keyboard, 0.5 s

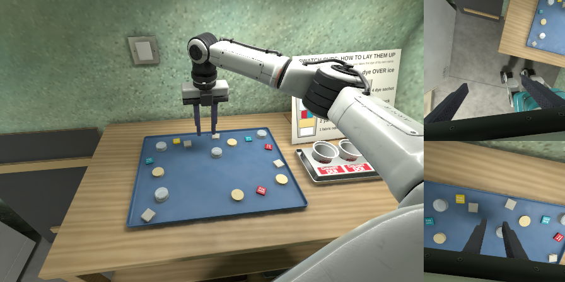R -19 411 492, 1 100 -1, 99 0 15, 38. L -373 66 26, 0 100 0, 88 0 47, 128. Base. Head -28 43. Camera 492, 0 68 73, 100 0 0

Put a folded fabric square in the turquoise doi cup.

R> a61 f17 w4 q3
